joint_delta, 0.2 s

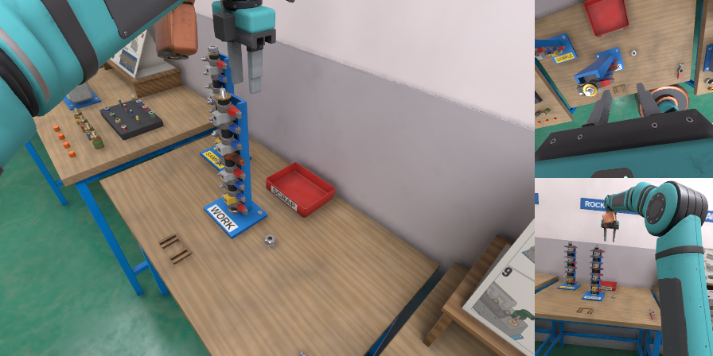R joints -31 13 65 0 101 -153, 670 370 415, 0 -1 -100, 7 -100 1, 44. Base. Camera 406 -83 633, 43 63 -65, 82 -57 0

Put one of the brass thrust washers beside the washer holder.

R456530463502504524500 B500500500
